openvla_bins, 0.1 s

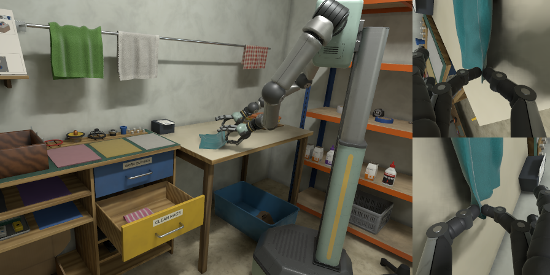R 118 -65 1842, -82 55 14, -57 -78 -24, 0, tips 0 -11 144, 23 78 145, 0 7 145, -23 78 145. L 127 13 1595, -76 45 48, 56 82 12, 0, tips 0 11 144, 23 -78 145, 0 -7 145, -23 -78 145. Base. Camera 1286, 6 -96 -29

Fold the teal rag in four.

131 131 129 128 128 128 0 128 128 128 128 128 128 128 128 128 128 128 128 131 131 129 128 128 128 0 128 128 128 128 128 128 128 128 128 128 128 128 128 128 128
